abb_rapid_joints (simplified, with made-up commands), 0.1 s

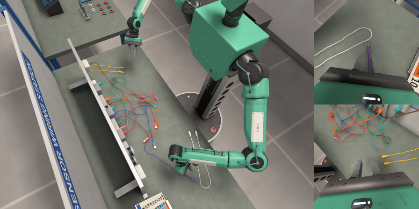R joints 62 98 -95 124 98 -31 -40, 401 -411 178, 35 45 -82, 79 -62 0, 27. L joints 33 52 -55 99 41 -112 154, 466 445 62, -25 51 -82, 89 45 1, 24. Torso joints 715. Base. Camera 754 497 1216, -26 -40 -88, -87 49 3
T_ROB_R: MoveAbsJ [62.4,98.2,-94.7,124.3,98.3,-31.0,-39.7], v10, fine, tool0;
T_ROB_R: g_MoveTo 27.3;
T_ROB_L: MoveAbsJ [32.9,51.9,-55.2,98.5,41.3,-112.2,153.6], v10, fine, tool0;
T_ROB_L: g_MoveTo 23.7;
Set_torso [714.9];
Set_base [0.0,0.0,0.0];

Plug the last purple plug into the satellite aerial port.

T_ROB_L: MoveAbsJ [32.4,52.2,-53.9,97.1,42.3,-112.2,154.8], v60, fine, tool0;
Set_base [0.1,-0.1,0.0];
